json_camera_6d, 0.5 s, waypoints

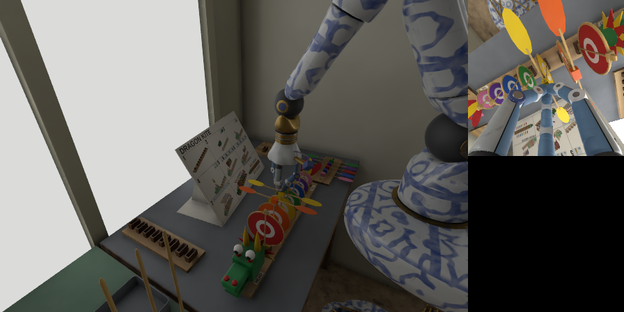R 143 90 729, 3 88 47, -100 2 3, 0, tips 0 -5 147, 7 4 146, -5 4 147. Base. Camera 592, -4 -89 -46
{"arm": {"position": [0.143, 0.090, 0.729], "rotation": [-0.015, 0.470, -0.882, -1.000, 0.017, 0.026], "gripper": 0.000, "thumb": [0.000, -0.005, 0.147], "index": [0.007, 0.004, 0.146], "middle": [-0.005, 0.004, 0.147]}, "base": [0.000, 0.000, 0.000]}

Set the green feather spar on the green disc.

{"arm": {"position": [0.151, 0.068, 0.726], "rotation": [-0.014, 0.470, -0.882, -0.999, 0.025, 0.030], "gripper": 0.034, "thumb": [0.000, -0.025, 0.146], "index": [0.022, 0.013, 0.146], "middle": [-0.022, 0.012, 0.147]}, "base": [0.000, 0.000, 0.000]}
